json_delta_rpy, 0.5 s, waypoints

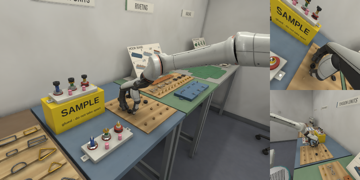R 661 -229 24, 0 0 -100, 96 -29 0, 36, tips 21 38 177, 34 95 178, 9 95 178, -14 57 93, -30 55 84. Camera 369 363 441, 37 -83 -42, -90 -43 5

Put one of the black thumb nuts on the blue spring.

{"arm": {"position": {"x": -0.1, "y": 0.2, "z": -2.2}, "rotation": {"roll": 0.0, "pitch": -0.1, "yaw": 0.0}, "grip": 0.19, "thumb": {"thumb_x": 0.0, "thumb_y": 6.1, "thumb_z": 0.0}, "index": {"index_x": 0.0, "index_y": -5.0, "index_z": 0.0}, "middle": {"middle_x": 0.0, "middle_y": -6.0, "middle_z": 0.0}, "ring": {"ring_x": -0.1, "ring_y": -0.5, "ring_z": 0.1}, "little": {"little_x": 0.3, "little_y": 0.0, "little_z": 0.0}}}
